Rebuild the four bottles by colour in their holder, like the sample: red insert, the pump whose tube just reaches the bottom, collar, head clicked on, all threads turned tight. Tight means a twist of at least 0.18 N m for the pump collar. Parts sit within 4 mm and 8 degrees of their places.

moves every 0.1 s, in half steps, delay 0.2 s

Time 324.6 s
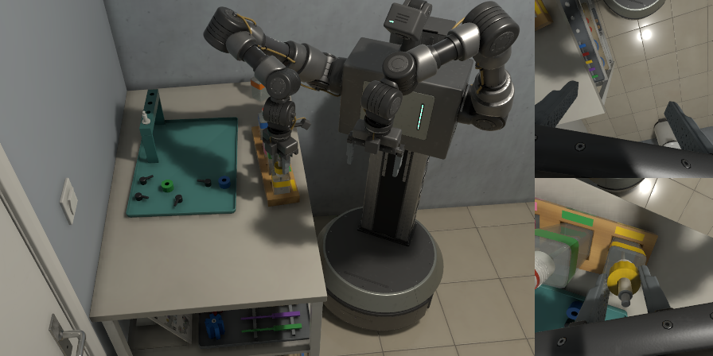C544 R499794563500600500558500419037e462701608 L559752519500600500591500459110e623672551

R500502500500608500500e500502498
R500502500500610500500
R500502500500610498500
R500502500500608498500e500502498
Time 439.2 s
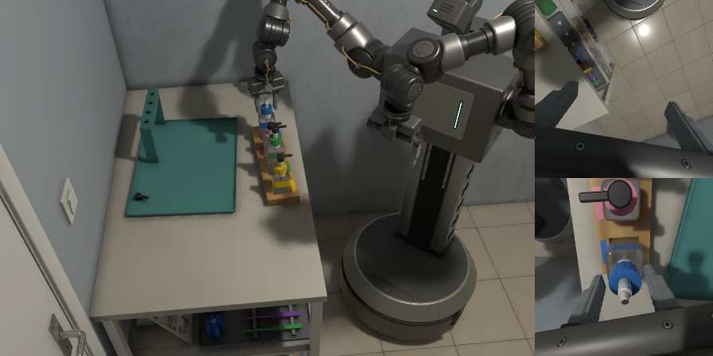C544 R487789628500600500410500456049e504692681 L569742519500600500581500441110e639662537

hold
hold
R500498500500500500500
hold
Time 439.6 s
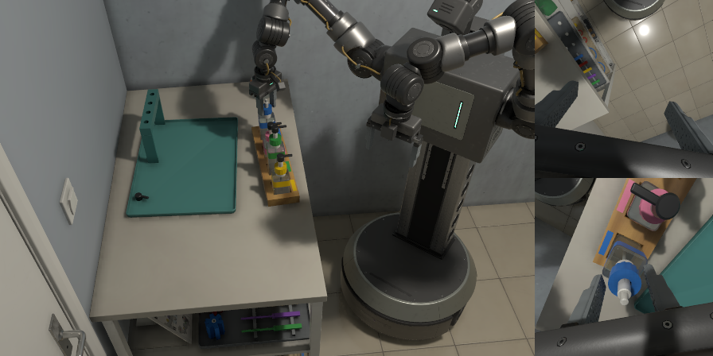C544 R487789628500600500434500425049e504693682 L569742519500600500581500441110e639662537

R502500500
R502500500500500500484
hold
hold
hold
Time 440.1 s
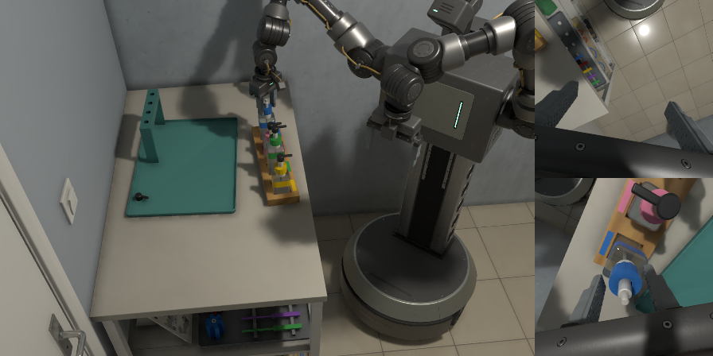C544 R487789628500600500435500424043e504693682 L569742519500600500581500441110e639662537

R500500500500508502500
R500502500500548502500
R500502500500590500500
R498504500500608500500
